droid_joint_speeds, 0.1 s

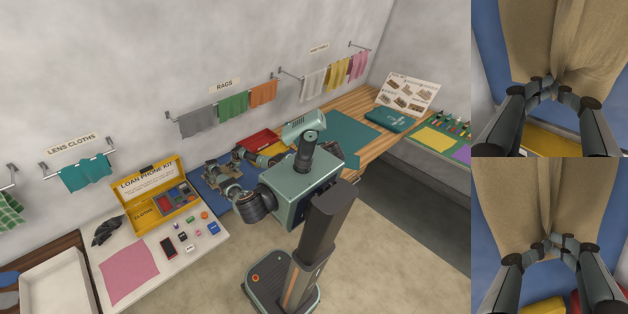R joints 45 -13 34 -13 -65 13, 674 -101 802, 26 0 -97, 97 -2 26, 0, tips 0 -5 144, 12 9 146, -12 6 146. L joints 48 -13 27 -13 -56 13, 699 98 803, 34 -1 -94, -94 1 -34, 0, tips 0 10 145, 12 -2 146, -12 -3 146. Torso joints 763. Base. Camera -324 583 2072, 59 -42 -69, -60 -80 -3

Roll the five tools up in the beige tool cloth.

[0.04, -0.03, -0.05, -0.05, -0.08, 0.04, 1.00, 0.000, 0.000, 0.000, 0.000, 0.000, 0.000, 0.000, 0.000, 0.000, -0.24, -0.02, 0.49, -0.01, -0.24, -0.08, 1.00, 0.000, 0.000, 0.000, 0.000, 0.000, 0.000, 0.000, 0.000, 0.000, 0.000, 0.000, 0.000, 0.00]
